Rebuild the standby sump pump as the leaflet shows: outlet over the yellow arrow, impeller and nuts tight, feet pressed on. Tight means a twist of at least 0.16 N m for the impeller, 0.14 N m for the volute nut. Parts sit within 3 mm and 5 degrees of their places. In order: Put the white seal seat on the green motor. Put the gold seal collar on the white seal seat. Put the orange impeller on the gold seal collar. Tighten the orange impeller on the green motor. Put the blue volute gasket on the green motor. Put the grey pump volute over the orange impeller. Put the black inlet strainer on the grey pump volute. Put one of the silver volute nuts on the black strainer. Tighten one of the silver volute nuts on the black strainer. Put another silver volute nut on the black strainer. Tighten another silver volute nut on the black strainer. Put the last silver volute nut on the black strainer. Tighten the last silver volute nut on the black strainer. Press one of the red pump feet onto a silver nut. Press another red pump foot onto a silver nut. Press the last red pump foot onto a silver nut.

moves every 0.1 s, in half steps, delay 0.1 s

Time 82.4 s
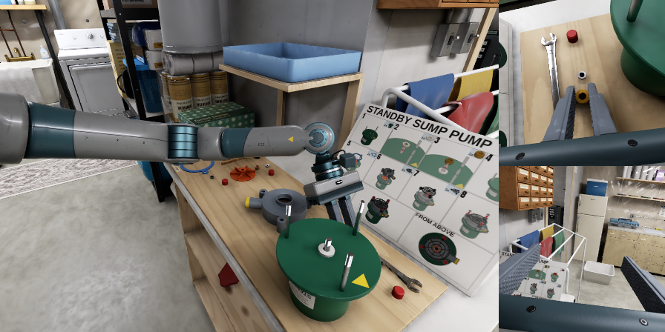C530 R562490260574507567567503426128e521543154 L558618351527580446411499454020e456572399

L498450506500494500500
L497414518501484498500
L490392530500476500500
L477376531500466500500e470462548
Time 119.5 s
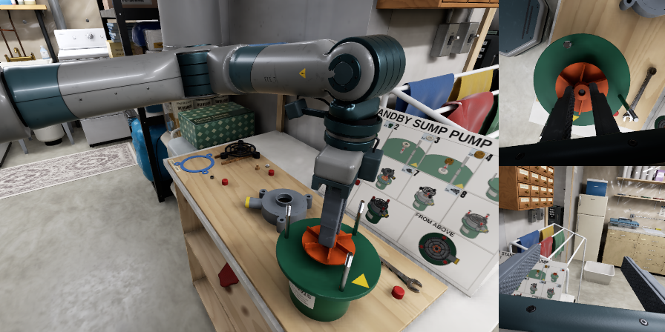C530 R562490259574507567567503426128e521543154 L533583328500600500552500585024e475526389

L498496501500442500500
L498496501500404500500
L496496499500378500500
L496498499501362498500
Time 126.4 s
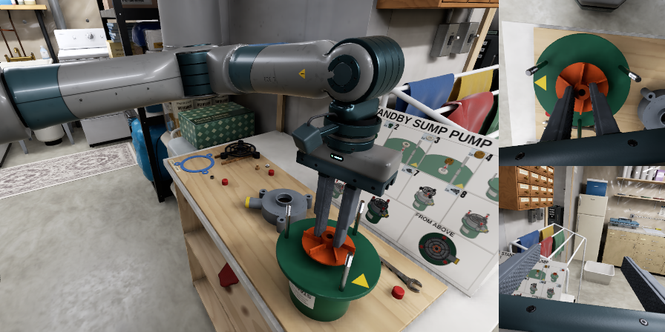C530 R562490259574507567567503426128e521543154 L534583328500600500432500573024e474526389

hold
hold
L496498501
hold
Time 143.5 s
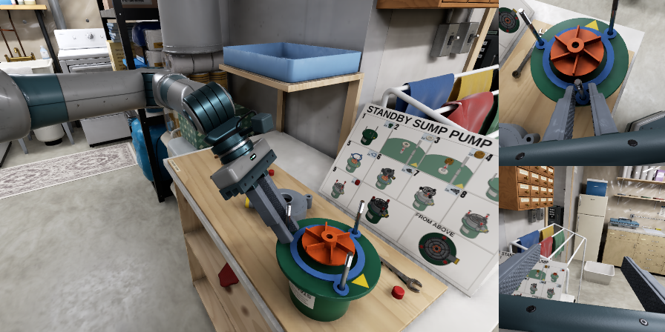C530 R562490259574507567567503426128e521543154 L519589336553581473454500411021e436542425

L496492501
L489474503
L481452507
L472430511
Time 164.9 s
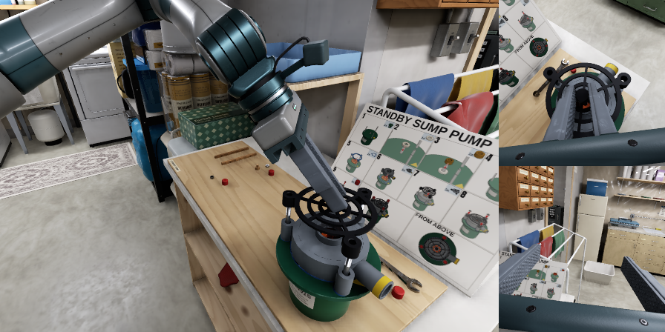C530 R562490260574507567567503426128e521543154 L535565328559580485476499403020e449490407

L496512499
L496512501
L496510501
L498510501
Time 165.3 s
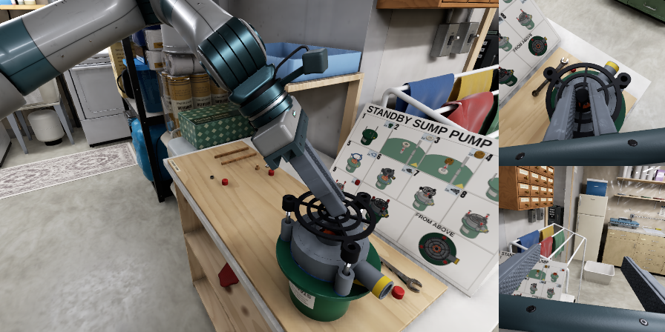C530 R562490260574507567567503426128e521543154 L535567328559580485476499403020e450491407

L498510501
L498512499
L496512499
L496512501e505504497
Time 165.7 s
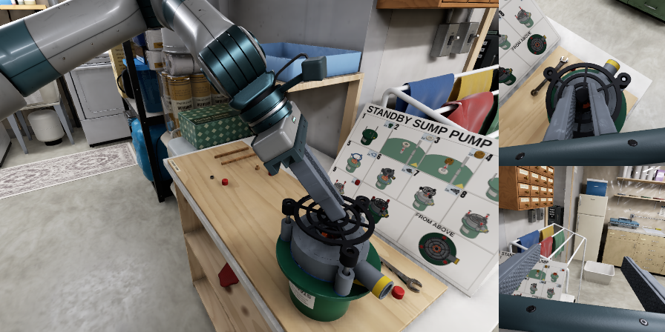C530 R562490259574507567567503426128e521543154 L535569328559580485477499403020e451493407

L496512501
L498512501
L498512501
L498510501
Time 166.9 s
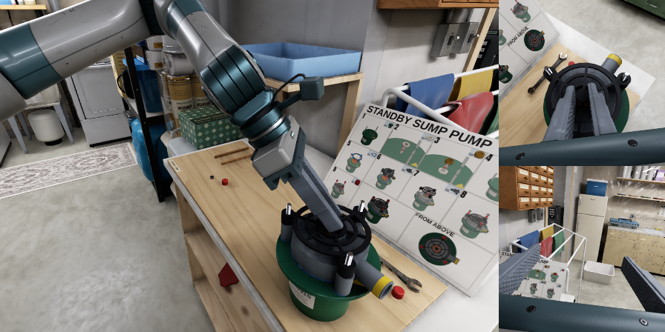C530 R562490259574507567567503426128e521543154 L535574328559579485477499403021e452496407

L489478503500498500500
L477460508500494500500
L454448525501484504500e467454505
L432448543502474507496e454444510
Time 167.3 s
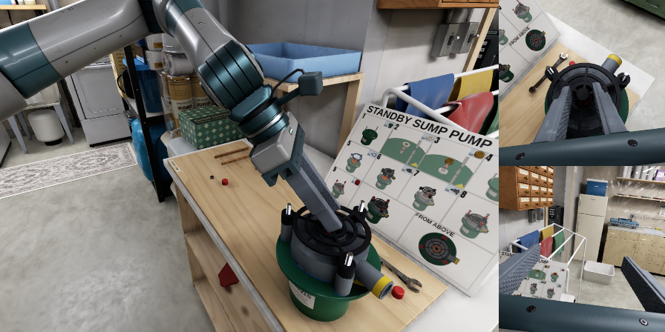C530 R563490260574507567567503426128e521543154 L533571329559580487479499402034e449492408

L414460570501462511500e441444517
L406476590500454515500e437458524
L406496607499446518500e438470528
L410512616498442520500e442484530
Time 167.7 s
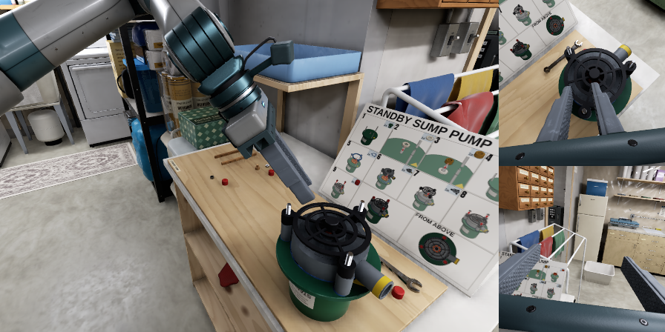C530 R562490259574507567567503426128e521543154 L520565340556583499499499400030e439484412

L415526620498438522500e448494529
L419536619496436522500e452504530
L423542620494432521500e456514531
L425546620492430521500e458520532
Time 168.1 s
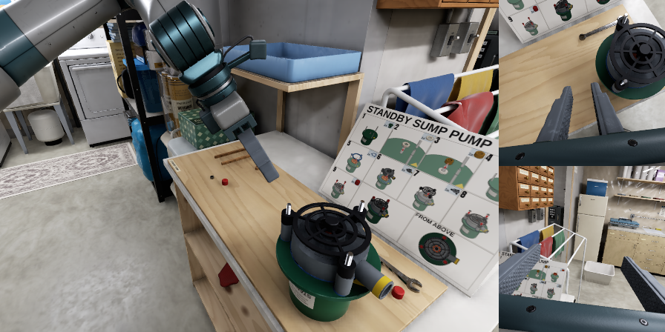C530 R562490260574507567567503426128e521543154 L507569359543589514533499406030e430484417

L429550619488428520500e454528537
L430552618486426519500
L433554614484426519500
L435556613483426516500
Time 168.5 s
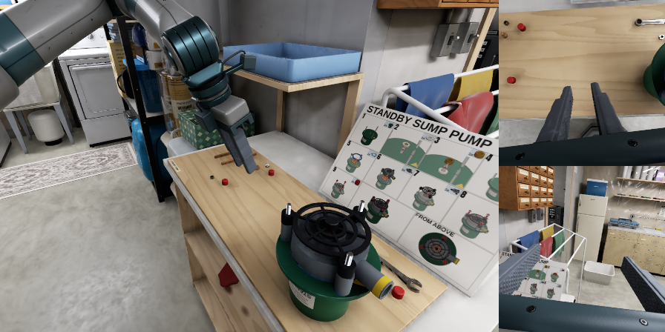C530 R562490260574507567567503426128e521543154 L496577379526594522568498427030e421489424

L438558611482428514500e442546538
L438558610482430512500
L438558610481432509500
L441558608481434507500
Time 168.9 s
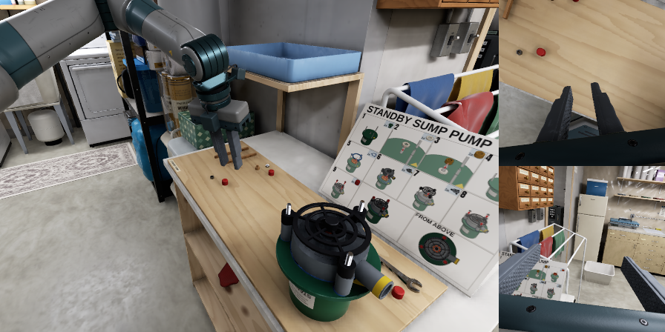C530 R562490260574507567567503426128e521543154 L486587397509598519592499461030e410497431

L443560607482436505500
L446560605482438503500
L446562605483442501500e427550523
L446562603484448500500e431546518
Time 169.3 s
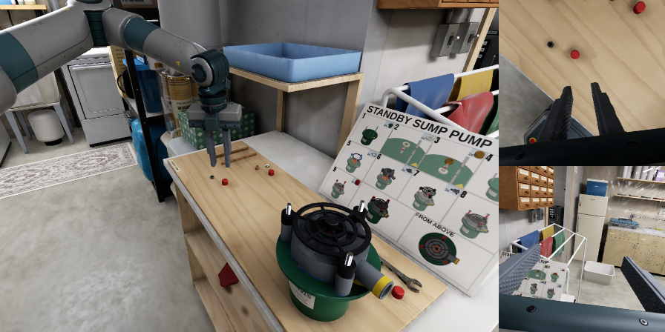C530 R562490260574507567567503426128e521543154 L477597415501600509600500496030e398507436

L450562598486454498500
L453560587488462497500
L465556565494476498500
L476546541
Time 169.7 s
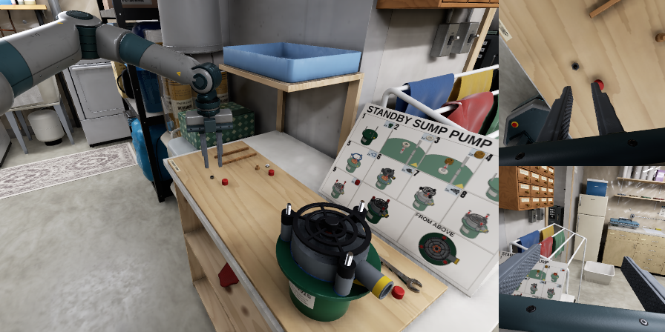C530 R562490260574507567567503426128e521543154 L469607431500600501597500522030e388514438

L488530520
hold
hold
hold
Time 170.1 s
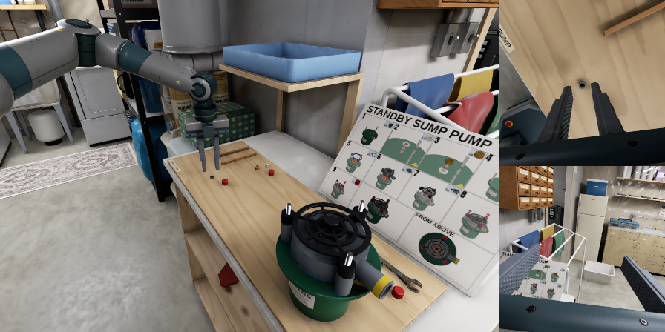C530 R562490260574507567567503426128e521543154 L467612435500600500597500525030e387516438

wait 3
L501498498
L501498496
hold
hold
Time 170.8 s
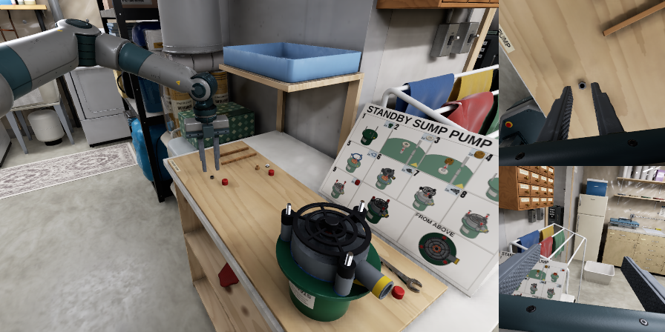C530 R562490260574507567567503426128e521543154 L468612434500600500597500525030e387516438

hold
hold
L498514501498496499500
L498532501498494499500
L498542501
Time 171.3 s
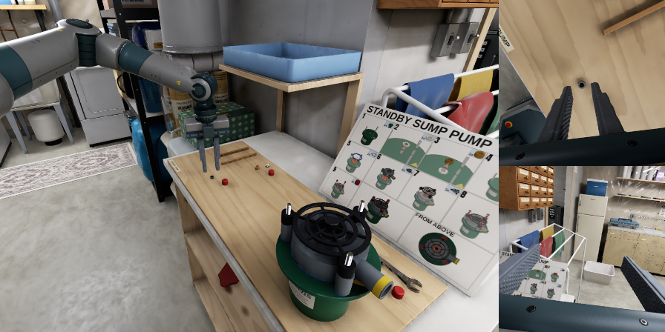C530 R562490260574507567567503426128e521543154 L468613434500600500597500526030e388517438

L500542500
L500528500501498498500
hold
hold
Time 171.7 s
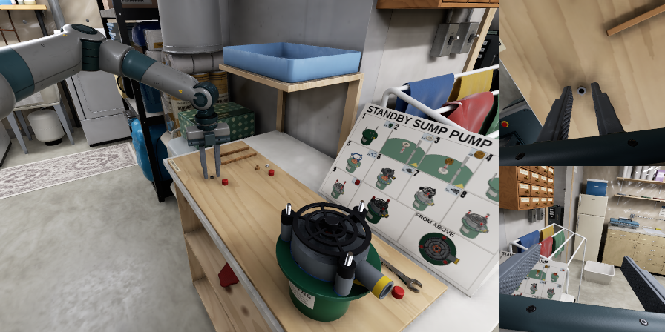C530 R562490260574507567567503426128e521543154 L468620434500600499596500528030e389520439

L498498499500500500470
hold
L498498499
hold
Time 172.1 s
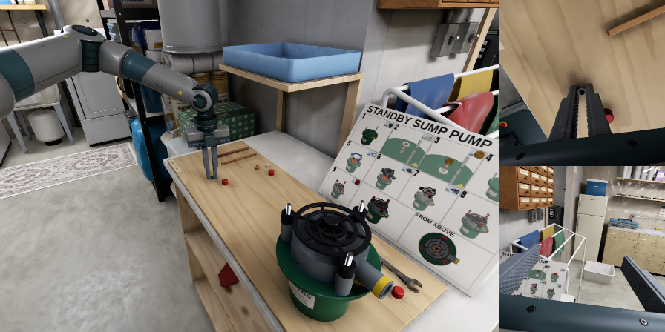C530 R562490260574507567567503426128e521543154 L468620434500600500596500528012e389520439

hold
hold
L499478498
L503456490e499476498
L514432471500502500500
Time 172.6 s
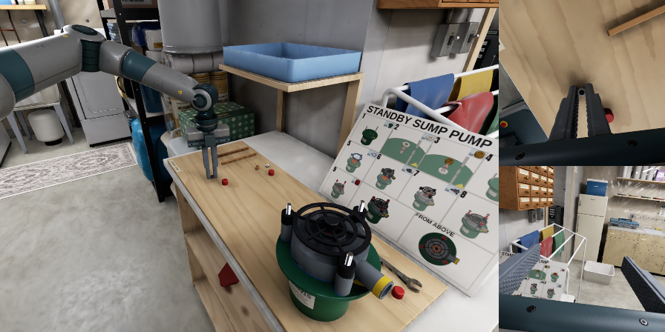C530 R562490260574507567567503426128e521543154 L468618434500600500596500528012e388519439

L525422447
L537420421500504500500
L543422406500506500500
L548426395500506500500e564452485
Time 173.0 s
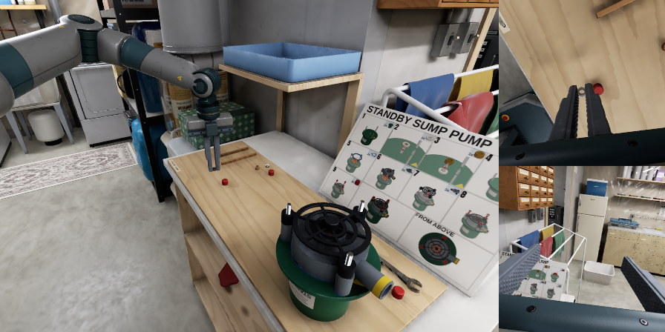C530 R562490260574507567567503426128e521543154 L473605424501600500597499526012e392512437

L549428391499506502500
L549432389499506502500
L550434387500508500500
L549438389500508500500
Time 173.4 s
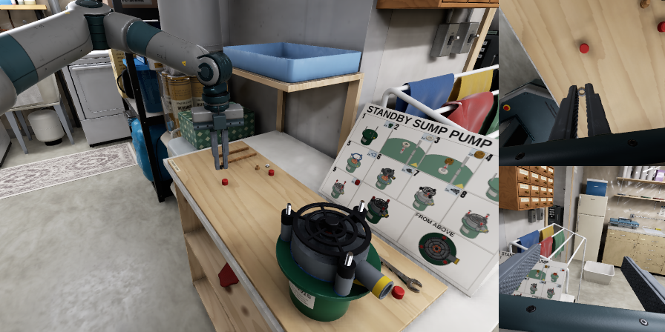C530 R562490260574507567567503426128e521543154 L482594406500600501597500523012e404504434

L552438388498508499500e582450465
L552440388498508499500
L552440388498508499500
L552442388500508500500
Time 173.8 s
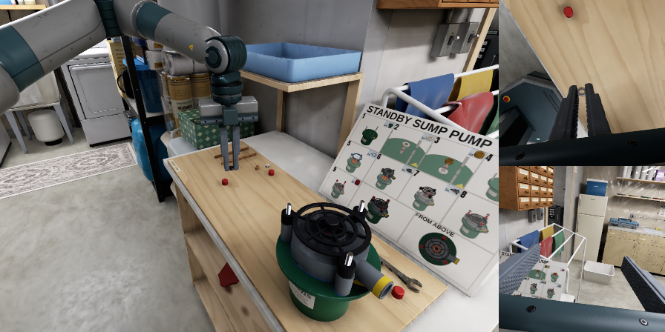C530 R562490260574507567567503426128e521543154 L490584387500600500598500518012e418496428

L552442388500506500500
L554444386500506500500
L554446386498506499500
L556448387498508499500e589462427
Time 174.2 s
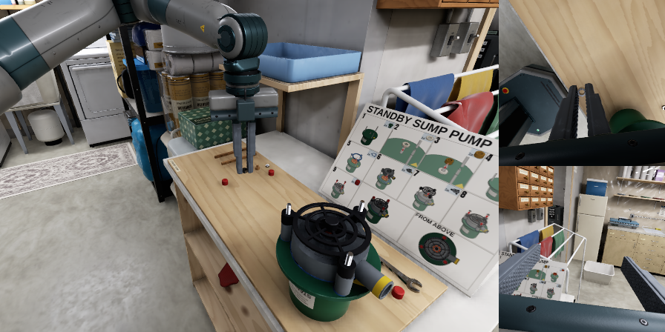C530 R562490260574507567567503426128e521543154 L500575368500600501599500514012e433489418

L556452387
L559456386498506499500
L559462386500506500500
L558474396
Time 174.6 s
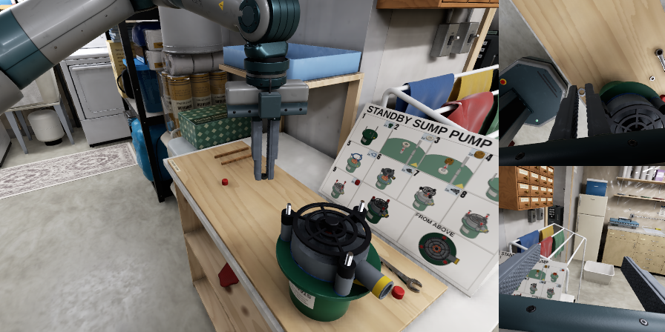C530 R562490259574507567567503426128e521543154 L510568350499600500599501511012e447483405

L549490412501504498500
L534508439499502498500
L518520464
L506520485
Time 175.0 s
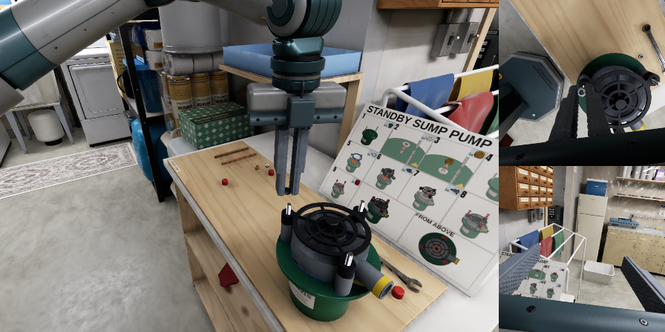C530 R563490259574507567567503426128e521543154 L517568337500600501600500509012e456483395

hold
hold
hold
hold
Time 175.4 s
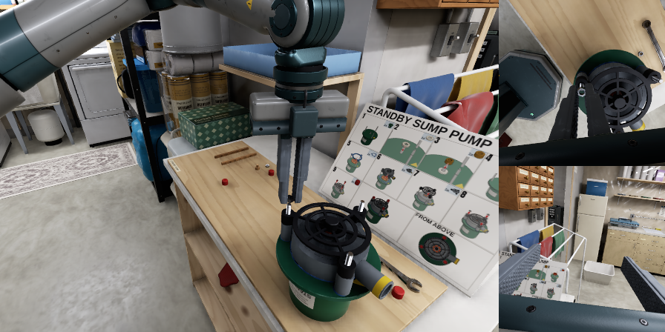C530 R562490260574507567567503426128e521543154 L517569337500600500600500509012e457484395

hold
hold
L496498501
hold
L496498501
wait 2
L498500501
L497504503
L497506503
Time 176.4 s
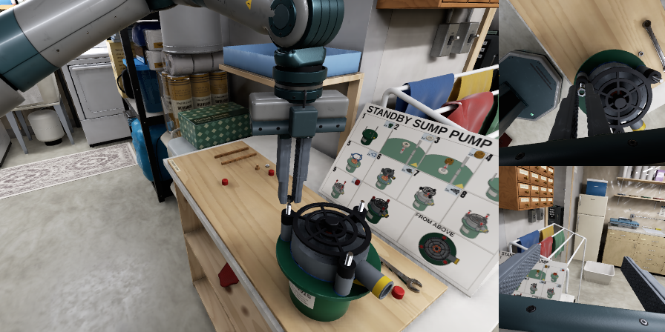C530 R562490259574507567567503426128e521543154 L517569337500600500600500509012e457484395

L498510501
L498510501
L498512499
L498510501
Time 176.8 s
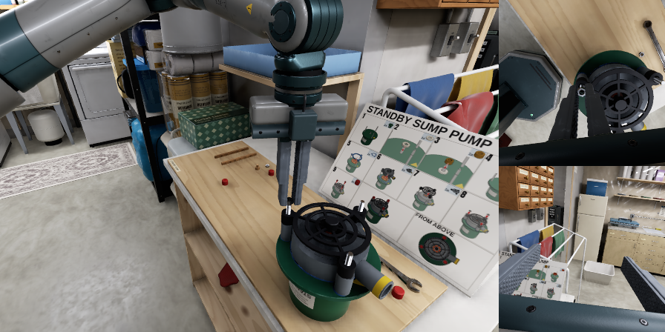C530 R562490260574507567567503426128e521543154 L517571337500600500600500509012e458485395

L496510501
L498512501
L498512501
L498512501
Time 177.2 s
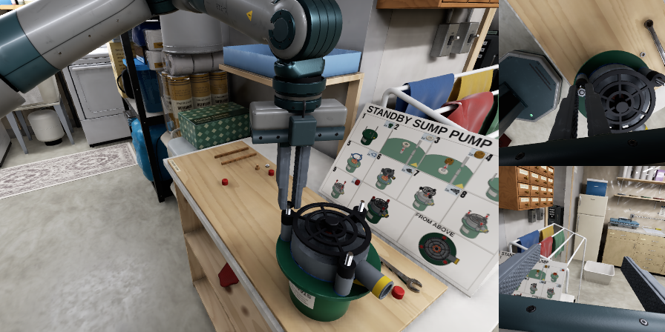C530 R562490259574507567567503426128e521543154 L517573337500600500600500509012e458486396

L498512501
hold
hold
L498498501500500500500
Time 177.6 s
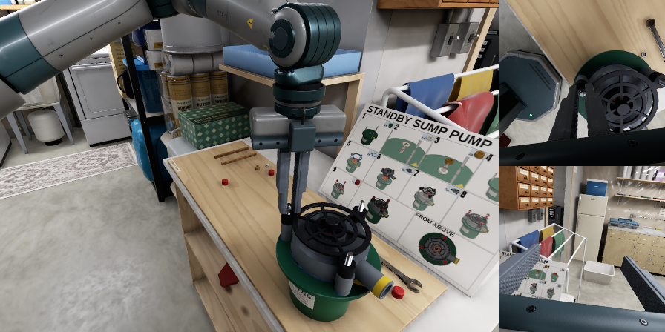C530 R562490259574507567567503426128e521543154 L517575337500600500600500509012e458487396

hold
hold
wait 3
L498498501500540500500
L498500501500580500500
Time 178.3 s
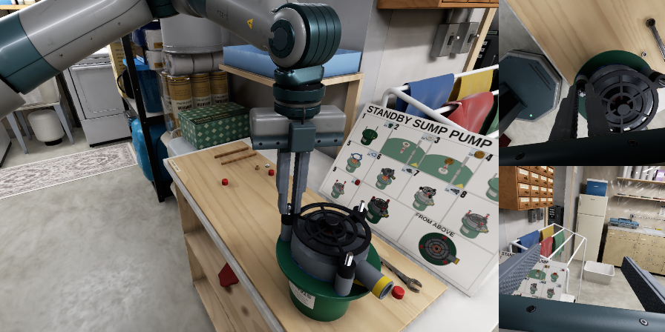C530 R562490259574507567567503426128e521543154 L517575337500600500600500505012e459487396

L498500501500618500500
L498500501500634500500
L498500501501642498500
L498500501501644498500
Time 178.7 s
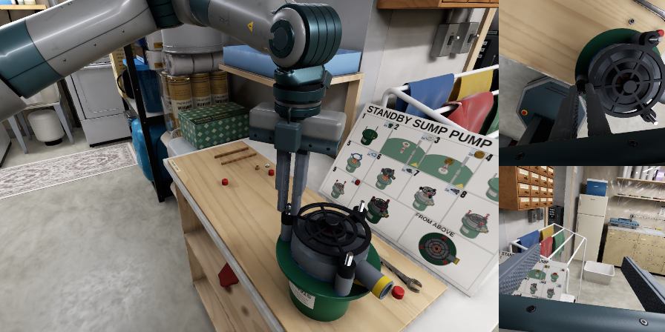C530 R562490259574507567567503426128e521543154 L517575337500600500579500439012e460494398

L498500501500646500500e508534508
L498500501500646500500
L498500501500646500500
L498500501500646500500
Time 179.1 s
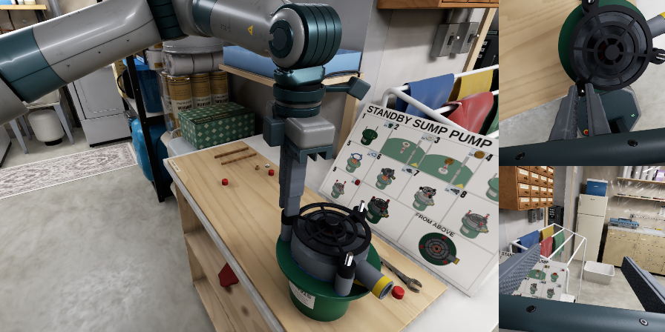C530 R562490259574507567567503426128e521543154 L517575337500600500508500400012e461499400

L498500501500646500500
L498500501500646500500
L498500501500646500500e505526504
L498500501500646500500
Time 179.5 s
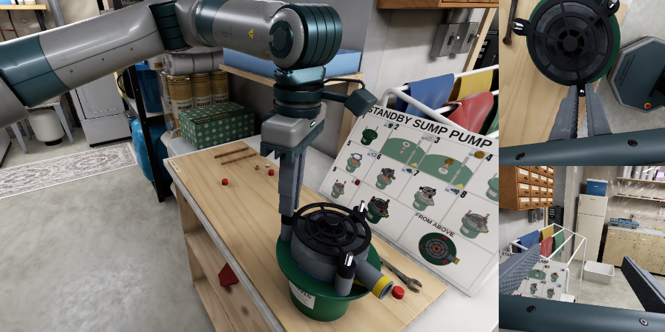C530 R562490259574507567567503426128e521543154 L517575337500600500432500427012e462505401

L498500501500646500500
L498498501500644500500
L498498501500644500500
L498498501500646500500
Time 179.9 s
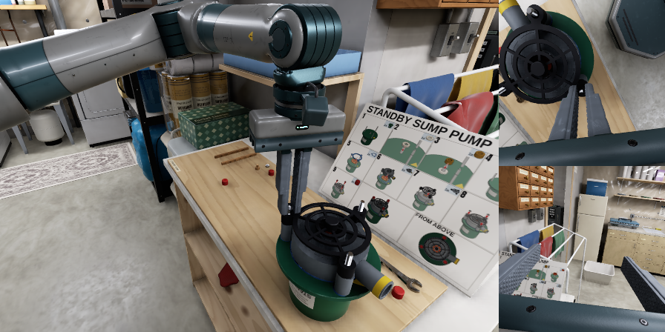C530 R562490259574507567567503426128e521543154 L517575337500600500400500501012e462509402

L498498501500646500500e503522503
L498498501500646500500
L498498501500646500500
L498498501500646500500
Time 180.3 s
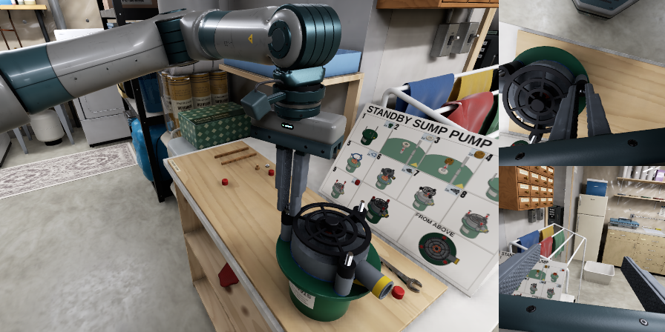C530 R562490259574507567567503426128e521543154 L517575337500600500433500575012e463512402

L498498501500646500500
L498498501500646500500
L498498501500646500500e505514497
L498498501500638500500
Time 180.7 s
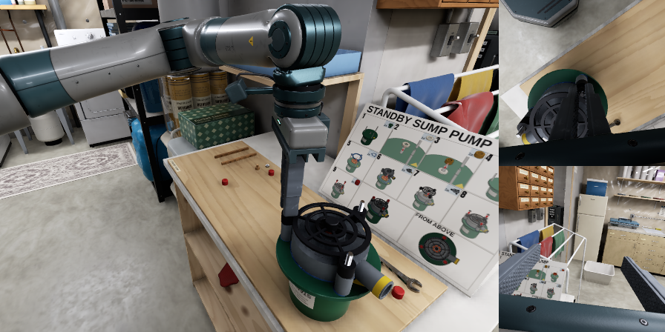C530 R562490259574507567567503426128e521543154 L517575337500600500510500599012e463516402

L498498501500598500500
L498498501501554498500
hold
hold
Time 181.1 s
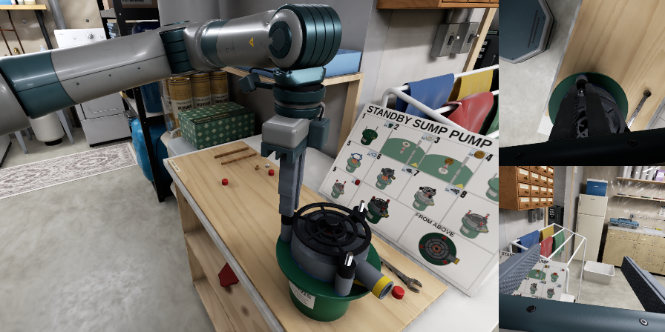C530 R562490259574507567567503426128e521543154 L517575337500600500551500586012e463517402

hold
L498498501500500500500
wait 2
L498498501500472500511
L498496501500442500500
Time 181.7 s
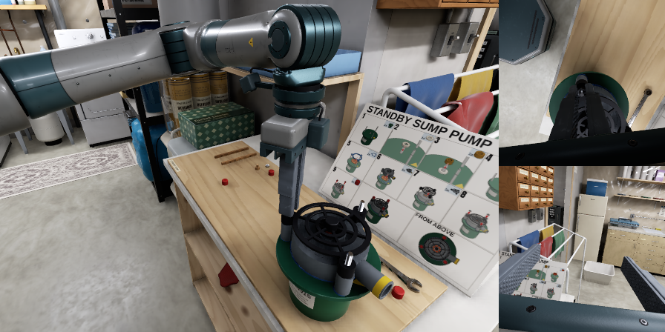C530 R562490259574507567567503426128e521543154 L517575337500600500549500587023e463517402

L496496501500404500500
L496496501500378500500
L496498501500362500500
L498498501500356500500e499476496
